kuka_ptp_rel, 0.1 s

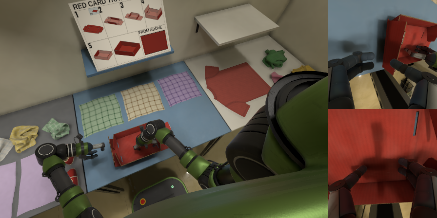R joints -19 -8 92 39 -71 103, 389 -45 18, 0 0 -100, -5 -100 0, 70, tips 0 -44 144, 12 43 145, -12 43 145. L joints 19 0 91 64 -110 81, 431 189 112, -2 -43 -90, -4 -90 43, 31, tips 0 24 129, 12 -24 131, -12 -24 131. Torso joints 750. Base. Camera 91 -27 939, 46 -21 -86, -41 -91 0

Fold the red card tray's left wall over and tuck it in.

R: GRIP(71.5)
L: PTP_REL {A1 -0.18, A2 0.12, A3 -0.66, A4 -0.15, A5 0.40, A6 -0.43}
L: GRIP(42.2)
L: SET_thumb({thumb_x 0.0, thumb_y 2.0, thumb_z 0.0})
L: SET_index({index_x 0.0, index_y -2.0, index_z 0.0})
L: SET_middle({middle_x 0.0, middle_y -2.0, middle_z 0.0})
